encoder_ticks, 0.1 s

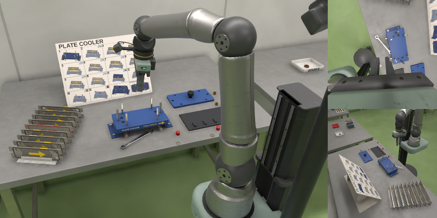R joints 64 5 -4 104 5 67 -60, 219 -403 267, 10 -5 -99, -18 -98 3, 16. Torso joints 462. Camera 461 558 856, -27 -77 -57, -95 32 2
2781,2101,2000,3231,2108,2808,1365,16,462

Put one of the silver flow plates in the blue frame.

2732,2142,2026,3199,2116,2783,1457,16,462
